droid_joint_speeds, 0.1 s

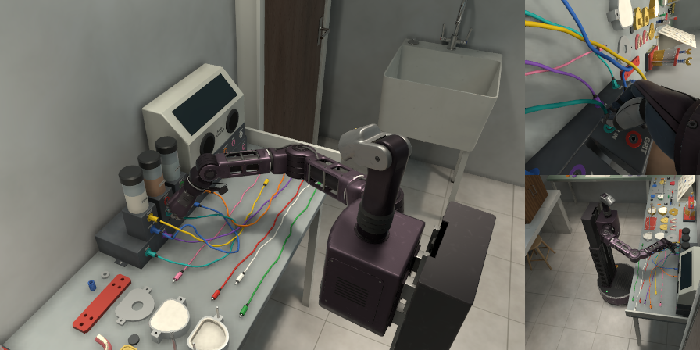R joints 78 29 -78 77 80 -55 -66, 632 -55 106, 60 -15 -79, -10 96 -26, 0, tips 16 31 105, 15 46 106, 6 37 53, -9 35 47, -18 35 43. Torso joints 664. Base. Camera -82 630 1012, 41 -67 -62, -85 -52 0

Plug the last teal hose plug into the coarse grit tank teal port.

[0.00, -0.07, 0.02, -0.15, 0.04, 0.01, -0.10, 1.00, 0.000, 0.000, 0.000, 0.000, 0.000, 0.000, 0.000, 0.000, 0.000, 0.000, 0.000, 0.000, 0.000, 0.000, 0.000, 0.000, 0.000, 0.000, 0.00]
